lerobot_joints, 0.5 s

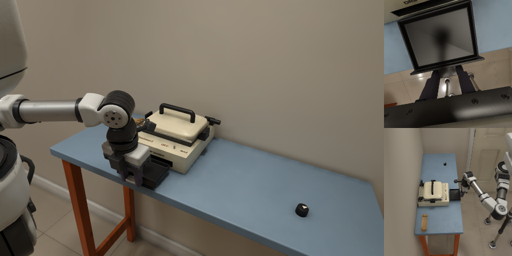R joints -77 90 80 142 91 92 115, 569 33 32, 16 0 -99, 1 -100 0, 35. Torso joints 584. Base. Camera 178 -291 471, 81 34 -48, 42 -90 8
{"j1.pos": -77.3, "j2.pos": 89.7, "j3.pos": 80.3, "j4.pos": 142.3, "j5.pos": 90.6, "j6.pos": 92.2, "j7.pos": 114.9, "grip.pos": 32, "t1.pos": 584.5, "forward.pos": 0.0, "left.pos": 0.0, "turn_left.pos": 0.0}

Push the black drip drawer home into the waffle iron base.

{"j1.pos": -76.2, "j2.pos": 89.9, "j3.pos": 80.5, "j4.pos": 140.2, "j5.pos": 90.8, "j6.pos": 92.1, "j7.pos": 115.8, "grip.pos": 23, "t1.pos": 584.5, "forward.pos": 0.0, "left.pos": 0.1, "turn_left.pos": 0.0}
